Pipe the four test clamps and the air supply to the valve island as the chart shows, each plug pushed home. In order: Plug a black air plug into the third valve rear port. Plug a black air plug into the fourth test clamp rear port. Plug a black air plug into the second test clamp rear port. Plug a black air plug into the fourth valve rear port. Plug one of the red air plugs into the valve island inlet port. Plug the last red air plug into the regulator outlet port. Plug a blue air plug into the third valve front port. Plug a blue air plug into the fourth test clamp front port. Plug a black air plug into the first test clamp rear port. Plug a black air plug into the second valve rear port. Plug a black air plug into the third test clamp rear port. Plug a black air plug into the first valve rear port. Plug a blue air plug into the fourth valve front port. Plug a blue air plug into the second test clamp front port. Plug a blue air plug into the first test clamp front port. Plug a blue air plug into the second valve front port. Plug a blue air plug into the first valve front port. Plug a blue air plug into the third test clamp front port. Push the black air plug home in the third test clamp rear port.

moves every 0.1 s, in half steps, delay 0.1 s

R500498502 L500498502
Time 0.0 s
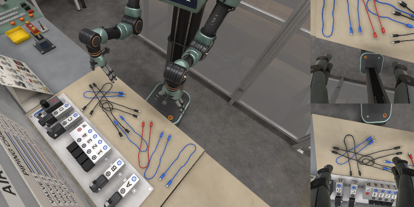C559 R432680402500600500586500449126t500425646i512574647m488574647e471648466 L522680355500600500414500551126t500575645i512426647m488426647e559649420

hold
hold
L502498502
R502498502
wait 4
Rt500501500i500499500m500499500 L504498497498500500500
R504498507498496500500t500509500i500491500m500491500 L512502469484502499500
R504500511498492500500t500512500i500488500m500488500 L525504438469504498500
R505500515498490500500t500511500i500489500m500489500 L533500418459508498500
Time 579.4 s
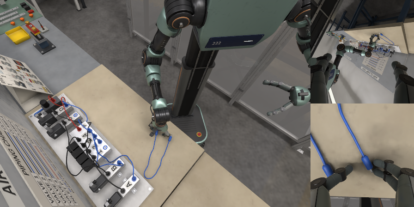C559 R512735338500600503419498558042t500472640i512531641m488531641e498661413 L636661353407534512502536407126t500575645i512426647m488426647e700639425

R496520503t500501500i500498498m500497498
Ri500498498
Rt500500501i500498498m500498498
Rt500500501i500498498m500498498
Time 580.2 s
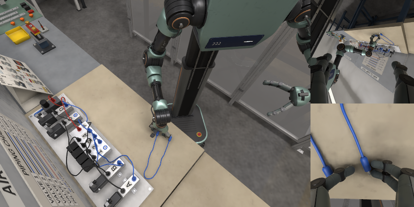C559 R512737338499600504418497558031t500477634i512525636m488525636e500662412 L636661353407534512502536407126t500575645i512426647m488426647e700639425

Rt500504496i500488490m500488490
Rt500497496i500499497m500500497
Rt500493498i500504499m500504499
Rt500492498
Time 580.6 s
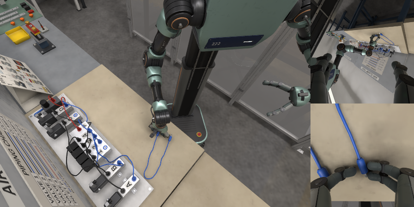C559 R511738339498600505419496558023t500479629i512519629m488519629e500662412 L636660353407534512502536407126t500575645i512426647m488426647e701638425

Rt500497500
hold
R498500498500494498500
R493502497502484498500
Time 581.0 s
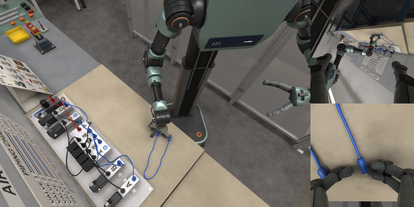C559 R512738338498600505418496558034t500474629i512524630m488524630e501662412 L636660353407534512502536407126t500575645i512426647m488426647e700638425

R489502494504476499500
R488502492504474499500
R489504494504474499500
R487508494504474499500t500500501
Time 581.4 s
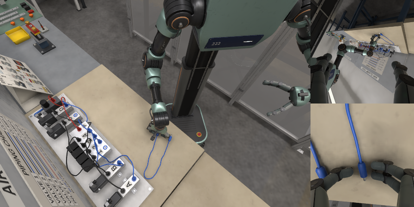C559 R510738337499600507410496543033t500474629i512524630m488524630e500662410 L636660353407534512502536407126t500575645i512426647m488426647e700638425

R489512496504480499500
R492518500502490500500i500501501
R494520501t500504502i500496501m500495500
hold
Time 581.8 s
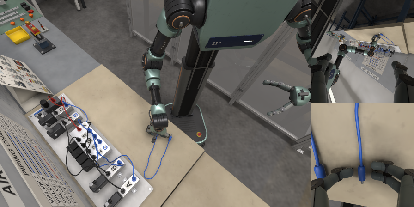C559 R509739336499600508405496532032t500475627i512524629m488524630e499662407 L636660353407534512502536407126t500575645i512426647m488426647e700638425

hold
Ri500497502m500496501
R493518505i500497502m500496501
R493518505t500501503i500497502m500496501
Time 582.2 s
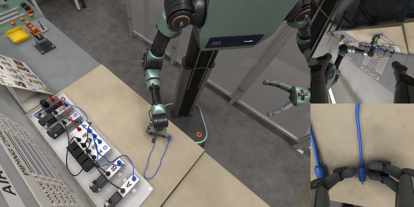C559 R509739335499600508405496532024t500478627i512520629m488519630e499662407 L636661353407534512502536407126t500575645i512426647m488426647e700639425

Rt500502503i500497502m500496501
Ri500497502m500496501
Rt500503503i500497502m500496501
Rt500503502i500497502m500496501
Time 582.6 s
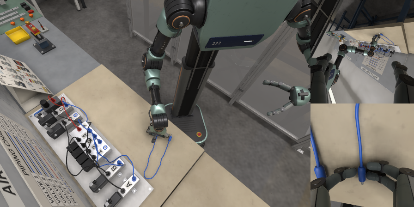C559 R509739335499600507405496532017t500480627i512516629m488514630e499662407 L636661353407534512502536407126t500575645i512426647m488426647e700639425

Ri500497502m500496501
Rt500500503i500497502m500496501
Rt500497503i500497502m500501501
Rt500497502i500497502
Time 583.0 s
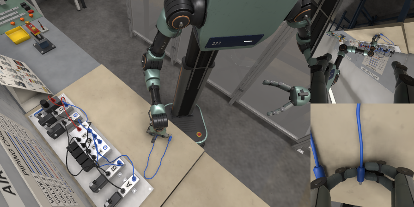C559 R509739335498600508405496532012t500483627i512512629m488510630e499662407 L636660353407534512502536407126t500575645i512426647m488426647e700638425

Ri500497502
Ri500497502
hold
Rt500500503i500502502m500501501
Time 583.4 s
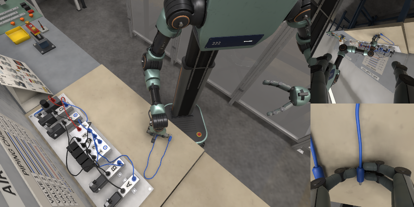C559 R508739336498600508405496532011t500481627i512509628m488511630e499662407 L636660353407534512502536407126t500575645i512426647m488426647e700638425

Rt500507500i500498500m500496499
Rt500513496i500492497m500490495
Rt500517492i500487494m500486492
Rt500516492m500486492
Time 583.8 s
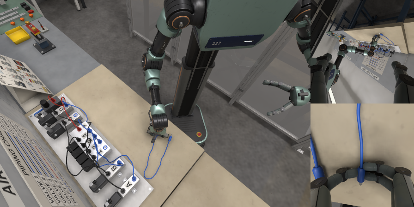C559 R509739336498600508405496532007t500485626i512509627m488510629e499662407 L636661353407534512502536407126t500575645i512426647m488426647e700638425

Rm500486493
hold
hold
R497494505
R497474505502500500500
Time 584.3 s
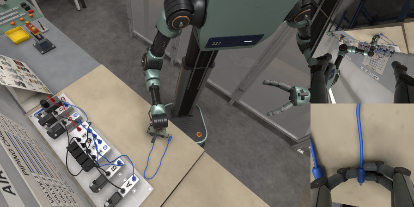C559 R509739336498600508405495532006t500486626i512509627m488510629e499662407 L636661353407534512502536407126t500575645i512426647m488426647e700638425

R492464500493492497500t500516491i500486494m500485492
R488468500487484494500t500514493i500488495m500487493
R484476499478474494500t500512494i500490495m500488494
R477484498474466493500i500489495
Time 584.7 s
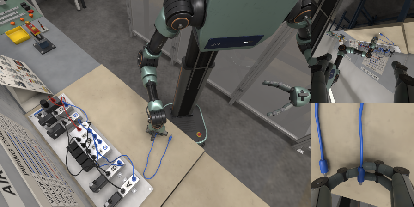C559 R507733335500600502403499524006t500485628i512508629m488509630e494660410 L636660352407534512502536407126t500575645i512426647m488426647e701638425

R471486496470460492500t500513493
R464484493467454490500t500514492m500487493
R460482492466450490500i500489494
R453480491464448493500
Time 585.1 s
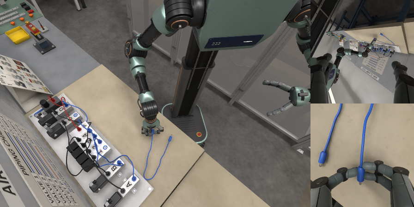C559 R500730333508598481401507493006t500485629i512508630m488509630e479650417 L636660353407534512502536407126t500575645i512426647m488426647e701638425

R447478490460452494500t500516490i500487493m500486492
R442476487456456494500t500518489i500486492m500484491
R440478485454472495500t500516490i500487493m500486492
R446480486456488494500
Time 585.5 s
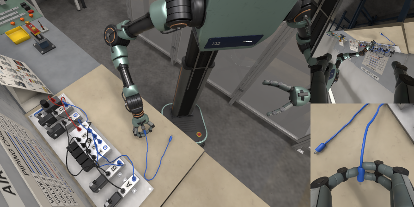C559 R490725330522589459409504458006t500485629i512508630m488509630e458630417 L635660353407534512502536407126t500575645i512426647m488426647e700638425

R453482487460498496500t500515492i500488494m500487493
R466486490469504498500t500516490i500487493m500486492
R478492494479510498500t500515492i500488494m500487493
R485496499485512497500t500514492i500489494
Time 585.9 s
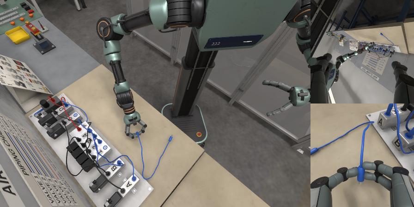C559 R481722327525575439409496458006t500485629i512508630m488509631e453621416 L635660353407535512502536407126t500575645i512426647m488426647e700638425

R489496498485510497500
R491496498485510497500
R487496498487510498500
R487496498487512498500
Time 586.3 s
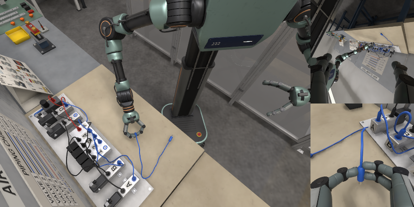C559 R478721326522568430406494465006t500485629i512508630m488509631e455622420 L635660353407535512502536407126t500575645i512426647m488426647e700638425

R483494497481522496500
R476492494470536494500
R470492494464548495500
R470492492462554495500t500515491i500488493
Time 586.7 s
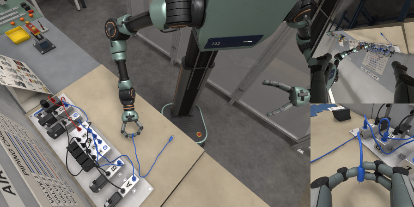C559 R473719325509555417401494485006t500485629i512508630m488509631e459627425 L635660353407535512502536407126t500575645i512426647m488426647e700638425

R470492492466554494500t500517489i500486492m500485491
R469492490467556496500t500519488i500485491m500484490
R465492487469558500500t500518489m500484491
R462494483474558503500t500519488m500484490
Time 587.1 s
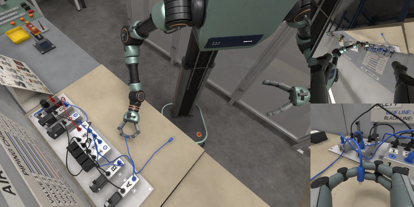C559 R466717322474533409404498526006t500485629i512508630m488509631e474640431 L635660353407535512502536407126t500575645i512426647m488426647e700638425

R458492482478560504500t500519487i500484491m500483490
R453490481481560508500i500484490
R446490476486562511500
R440490473492562514500
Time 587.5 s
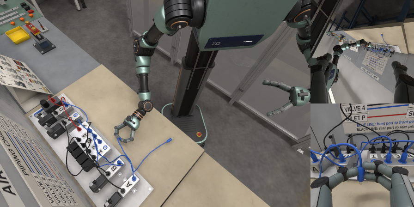C559 R456715319437518424423501564006t500485629i512508630m488509631e488653426 L636660353407535512502536407126t500575645i512426647m488426647e700638425

R437490472498558513500
R438492473502552512500
R440492475506546511500
R445492478508540511500
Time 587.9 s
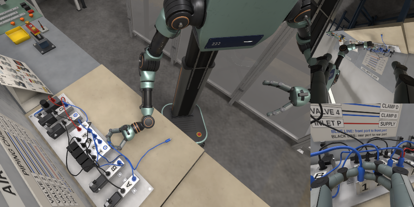C559 R442714314411510455455496589006t500485629i512508630m488509631e496661407 L636661353407535512502536407126t500575645i512426647m488426647e701638425

R458492486507528507500
R480494494
Rt500518488i500486491m500484490
Rt500515491i500488493m500487492
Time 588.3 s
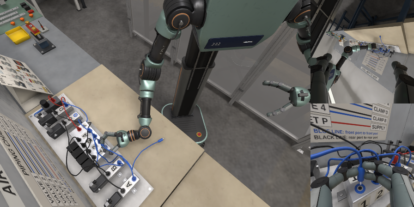C559 R436713311405508471470491595006t500485629i512508630m488509631e497662393 L636661352407535512502536407126t500575645i512426647m488426647e701638425

R498498502500500500500i500488494m500487493
hold
Rt500515491
hold
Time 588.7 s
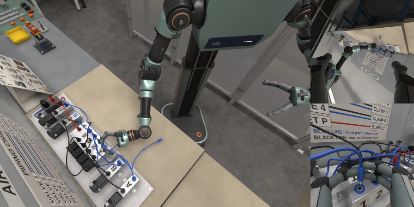C559 R435713311405508471470490595006t500485630i512508631m488509631e497662393 L636661353407535512502536407126t500575645i512426647m488426647e701638425

R502500502499500504500
R507500503500500508500
R509500502500500508500
R506500501498500509500
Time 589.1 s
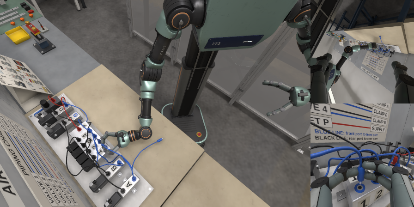C559 R436713311405504471470489595006t500485630i512508631m488509631e498663392 L636661353407535512502536407126t500575645i512426647m488426647e701638425

R504506501
R502510502
R500510502
R498508502
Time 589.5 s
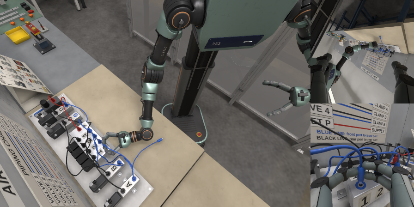C559 R437715311404501471471489595006t500485630i512508631m488509631e500663389 L636661353407535512502536407126t500575645i512426647m488426647e701638425

R498510502
R498510502
R500510502
R500512502t500516490i500487492m500486491
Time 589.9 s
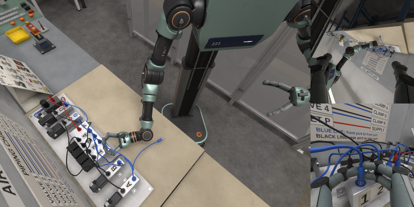C559 R437716311404501471471489595006t500485630i512508631m488509632e501663387 L636661353407535512502536407126t500575645i512426647m488426647e701638425

R500516502t500518488i500486491m500484490
R503516504t500519487i500485490m500483489
R503518504t500520486i500484490m500482488
R503522504502500498500
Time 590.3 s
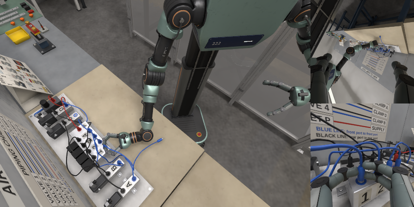C559 R437718311404500471471490595006t500485630i512508630m488509632e502663385 L636661353407534512502536407126t500575645i512426647m488426647e700638425

R505526505
R505530505
R505534505
R507538505
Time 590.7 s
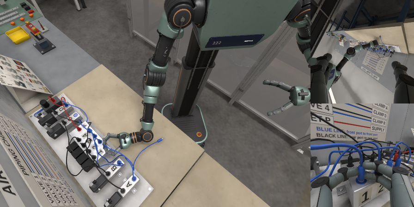C559 R437718311404499471471490595006t500486630i512508631m488509632e502663383 L636661353407534512502536407126t500575645i512426647m488426647e700638425

R507540507
R509544506
R509542506
R495504497502500498500
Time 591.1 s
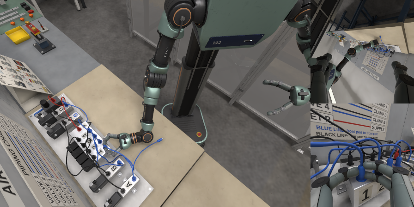C559 R437719311404499471471490595006t500486630i512509631m488510632e503662380 L636660354407534512502536407126t500575645i512426647m488426647e700639425

R495504497502500498500 L493500493
hold
hold
hold
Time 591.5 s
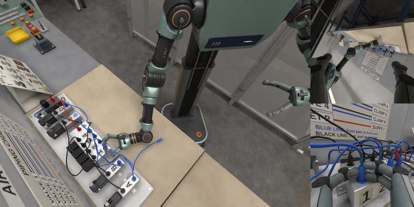C559 R437719311404500471471490595006t500487629i512509631m488510631e503663382 L636661353407534512502536407126t500575645i512426647m488426647e700639425

hold
R498502498
hold
hold
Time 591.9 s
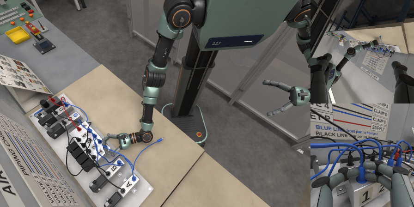C559 R437719311404500471471489595006t500487629i512509631m488510631e502663382 L636661353407534512502536407126t500575645i512426647m488426647e701638425

hold
Rt500518487m500482489
Rt500512492i500490493m500489493
Rt500501498i500502498m500501498
Rt500493500i500510499m500509499
Rt500492501i500511500m500510500
Rt500492501i500510500m500509500
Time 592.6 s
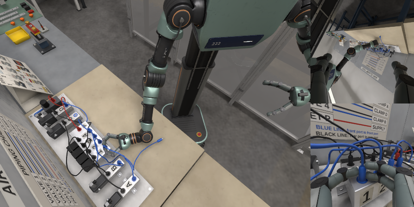C559 R436719310404500471471490595014t500483629i512515630m488515630e502663382 L636661353407534512502536407126t500575645i512426647m488426647e700638425

Rt500497500i500505500m500504500
Ri500501500m500501500
Rm500499500
Ri500499500
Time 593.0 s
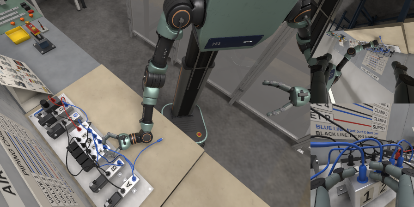C559 R436719310404500471471490595025t500478629i512521630m488521630e503663382 L636661353407534512502536407126t500575645i512426647m488426647e701638425

hold
hold
R522498508
R546496515
R570486525
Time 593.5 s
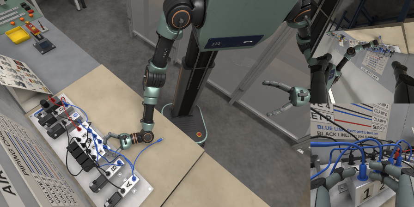C559 R439720311404500471471490595025t500479629i512520630m488520630e503663383 L635661352407535512502536407126t500575645i512426647m488426647e701638425

R583470529
R594460533
R593456529498498502500
R578464513494492499500
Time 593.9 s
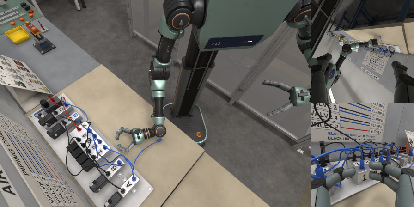C559 R457713317404500471471490595025t500479629i512520630m488520630e510666396 L636661353407534512502536407126t500575645i512426647m488426647e701638425

R558476495489482496500
R544488475484472493500
R539496462481464487500
R544498453478454484500
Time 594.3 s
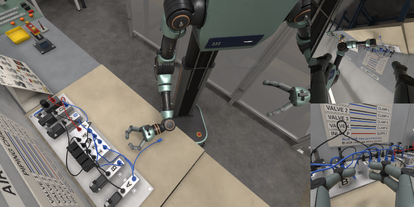C559 R470709314410501457457499590024t500479629i512520630m488520630e516666406 L636661353407534512502536407126t500575645i512426647m488426647e700638425

R555498446478446480500
R563498447479442478500
R569498446483440475500
R574500449491438473500
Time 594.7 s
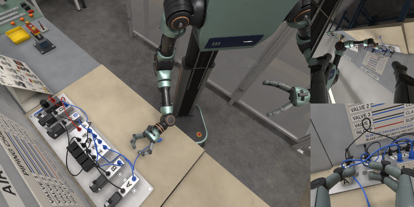C559 R482709302432504426428520567024t500479629i512520630m488520630e515665412 L636661353407534512502536407126t500575645i512426647m488426647e700638425

R576498450495436474500
R579498456501436473500
R582500461509436474500
R584500469515440475500
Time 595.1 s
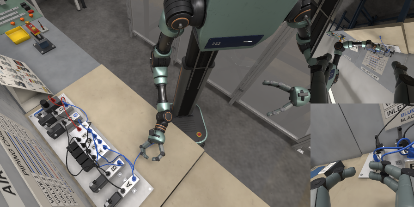C559 R500709291472512405412537530024t500479629i512520630m488520630e510663416 L636661353407534512502536407126t500575645i512426647m488426647e700638425

R581500476520444476500
R558500486519460482500
R529500494515478491500
R520496498509486494500
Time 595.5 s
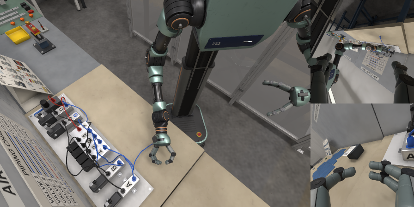C559 R515710287507526404412547507024t500479629i512520630m488520630e504662416 L636661353407534512502536407126t500575645i512426647m488426647e700638425

R520492498507488495500 L498498502
R518496500507490496500
R512500500507494496500
R512500498509494496500
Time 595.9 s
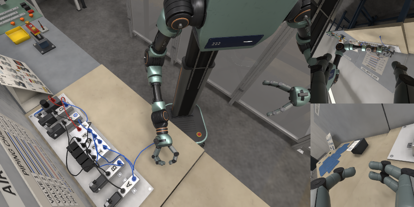C559 R520710287515531406413550503024t500479629i512520630m488520630e502662415 L636661353407534512502536407126t500575645i512426647m488426647e700638425

R514496499509492496500
R516496499509492496500
R516498501507492496500
R523498502513490493500
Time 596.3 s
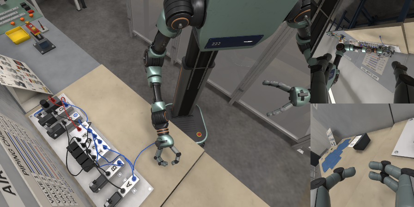C559 R523710286521536409415552501024t500479629i512520630m488520630e501662414 L636661353407534512502536407126t500575645i512426647m488426647e700638425

R542500504528486488500
R556502507544484485500
R558504513556492485500
R549506519563502488500
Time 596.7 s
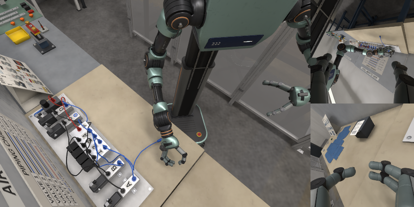C559 R533711287532554422419558506024t500479629i512520630m488520630e502663411 L636661353407535512502536407126t500575645i512426647m488426647e700638425

R536506526564514492500
R522506528562524496500
R512508528561530498500
R505508527557534501500
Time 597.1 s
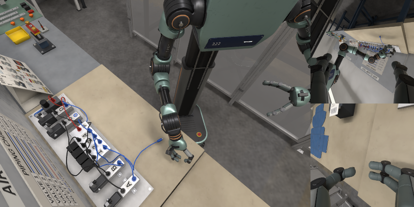C559 R539713293528582449425552542024t500479629i512520630m488520630e510665403 L636661353407534512502536407126t500575645i512426647m488426647e700638425

R501512526556536505500
R499510525554538508500
R498510523551534510500
R498510521545530512500
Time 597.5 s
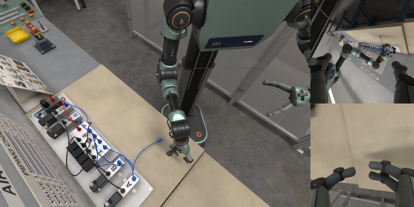C559 R539716299515597479440525576024t500479629i512520630m488520630e519666391 L636661353407534512502536407126t500575645i512426647m488426647e700638425

R497508517539526511500
R496506513535522512500
R496502509522512508500
R499500504
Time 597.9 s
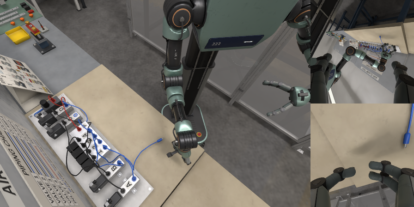C559 R539718302505600504454499589024t500479629i512520630m488520630e525665380 L636661353407534512502536407126t500575645i512426647m488426647e701638425

hold
R498498502
R498498502500500500500
B494495500
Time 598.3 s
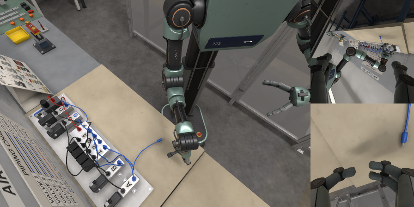C559 R539718303504600505454497589024t500479629i512520630m488520630e526664378 L636661353407534512502536407126t500575645i512426647m488426647e701638425

B483487500
B470477500
B460469501
B455465501
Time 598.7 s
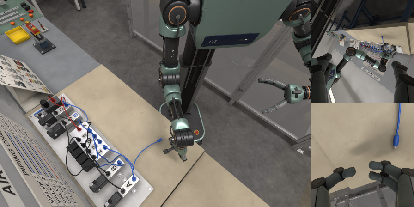C559 R532718309504600506454496589024t500479629i512520630m488520630e520664384 L630661359407534512502537407126t500575645i512426647m488426647e695638431

B455466500
B462471500
B471478500
B486489500
